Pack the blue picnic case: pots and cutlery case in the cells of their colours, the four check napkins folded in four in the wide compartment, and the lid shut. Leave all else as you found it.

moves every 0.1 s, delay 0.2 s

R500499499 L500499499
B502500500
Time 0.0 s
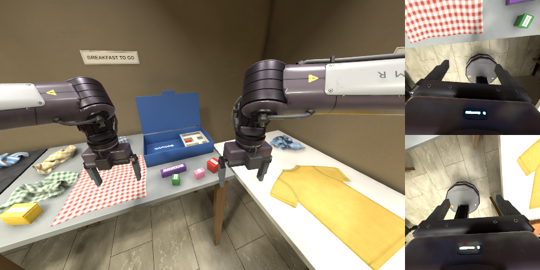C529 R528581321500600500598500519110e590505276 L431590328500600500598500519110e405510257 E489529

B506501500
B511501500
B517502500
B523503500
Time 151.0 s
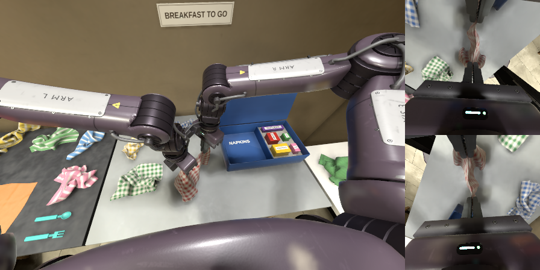C553 R501619320490599490430500571002e578532310 L484619303510599510571500429002e409529286 E492552

R501489507501513500500 L494489516500514500500
R500490505500513500500 L494490515500514500500
R499490504500514500500 L494490514501514500500
R499491503500514500500 L494491513501514500500
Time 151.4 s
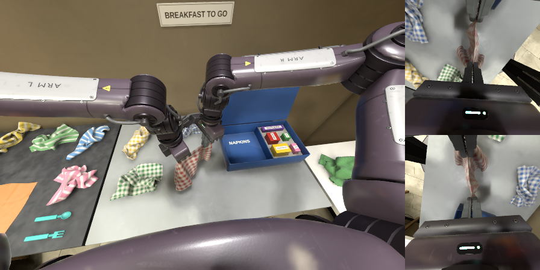C553 R502614324488599492446500584002e579528308 L481614310512599507554499416002e406526284 E492552

R498491501500514500500 L494491512500514500500
R498491501500514500500e498492498 L494491512500514500500
R498491501500514500500e497487496 L494491512500513500500
R498491501500514500500e497491497 L494491512500514500500
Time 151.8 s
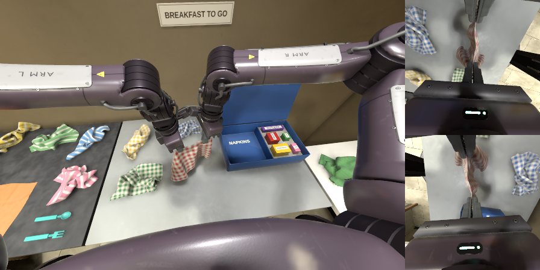C553 R501610325487599495466500594002e580527308 L478611317513599504534500406002e404525282 E492552

R498492500500513500500 L495492511501513500500
R499495500 L497495507501508500500
R500498499500502500500
hold
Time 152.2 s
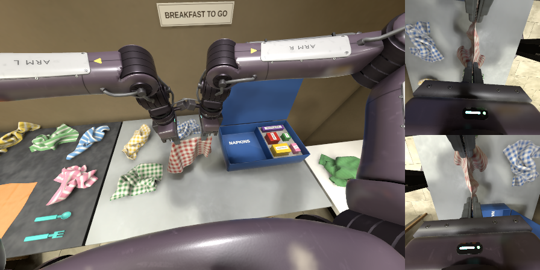C553 R500607326486599498485500599002e580523306 L476607322514599502515500401002e405522281 E492552

hold
hold
hold
hold
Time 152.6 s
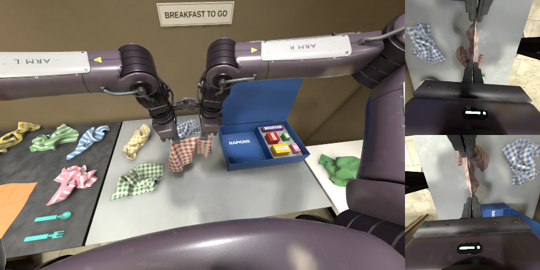C553 R500607326486599498486500599002e580523306 L476607322514599502514500401002e405522281 E492552

hold
hold
hold
hold
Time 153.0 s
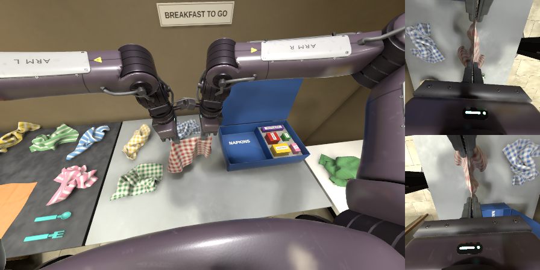C553 R500607326486599498486500599002e580523306 L476607322514599502514500401002e405522281 E492552

hold
hold
hold
hold
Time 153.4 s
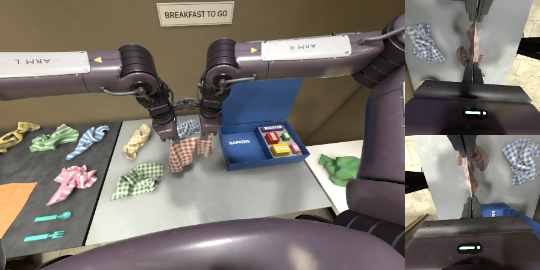C553 R500607326486599498486500599002e580523306 L476607322514599502514500401002e405522281 E492552

hold
hold
hold
hold
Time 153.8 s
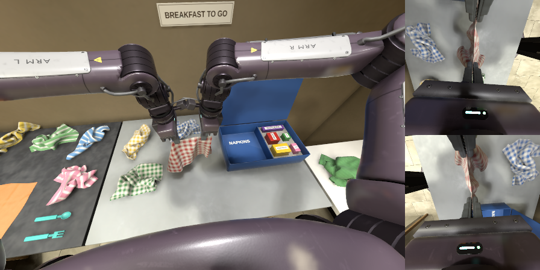C553 R500607326486599498486500599002e580523306 L476607322514599502514500401002e405522281 E492552

hold
hold
hold
hold
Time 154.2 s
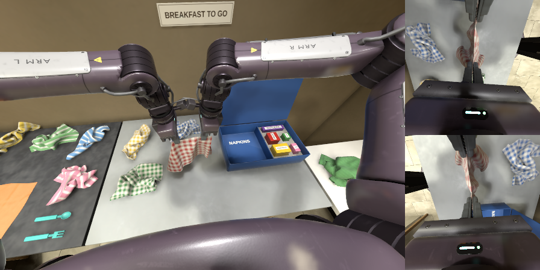C553 R500607326486599498486500599002e580523306 L476607322514599502514500401002e405522281 E492552

hold
hold
hold
hold
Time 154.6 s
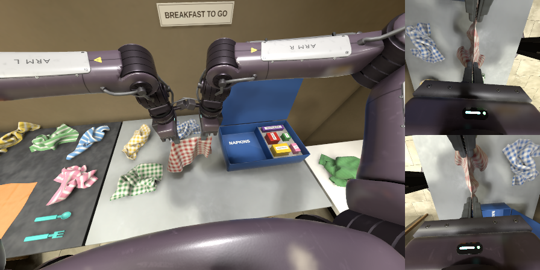C553 R500607326486599498486500599002e580523306 L476607322514599502514500401002e405522281 E492552

hold
hold
hold
hold
